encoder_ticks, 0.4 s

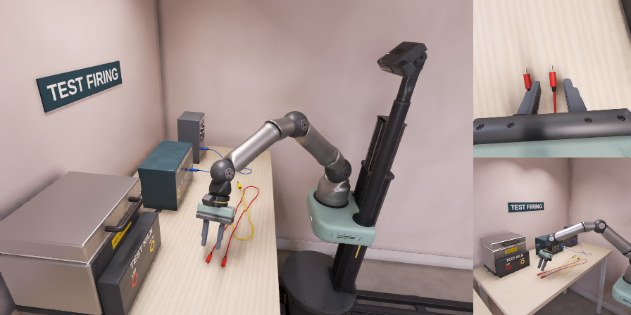R joints -28 44 23 68 1 49 -40, 534 516 55, 6 44 -89, 99 -15 0, 35. Torso joints 393. Base. Camera 424 1134 658, 7 -90 -44, -99 -10 6
1725,2554,2306,2823,2063,2601,1593,35,393,0,0,2048

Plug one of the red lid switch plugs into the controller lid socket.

1725,2564,2308,2824,2063,2589,1588,35,393,0,0,2048
